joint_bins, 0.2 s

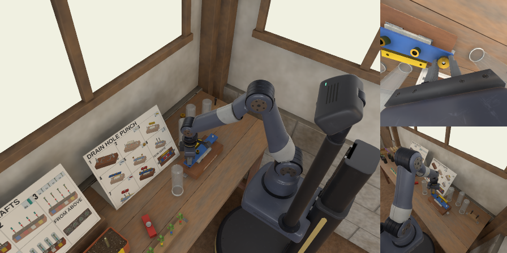R joints -24 34 93 0 53 -15, 453 174 100, 0 0 -100, -62 79 0, 27. Torso joints 475. Base. Camera -73 888 1267, 41 -55 -73, -79 -61 2

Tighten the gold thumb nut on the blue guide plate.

128 129 127 127 130 208 52 128 128 128 128
